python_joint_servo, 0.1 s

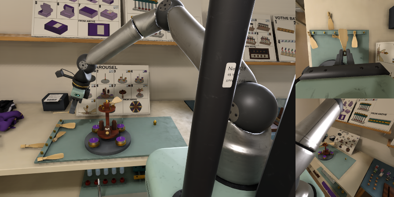R joints -15 54 45 89 -44 33 -20, 479 482 938, 10 36 -93, 99 4 12, 11. Torso joints 579. Camera -304 291 1295, 92 -17 -36, -16 -99 4
arm.servo_j([-0.265, 0.949, 0.780, 1.558, -0.767, 0.583, -0.342])
arm.gripper.move(0.011)
torso.move(0.579)

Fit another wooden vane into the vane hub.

arm.servo_j([-0.171, 0.849, 0.839, 1.700, -0.700, 0.590, -0.332])
arm.gripper.move(0.008)
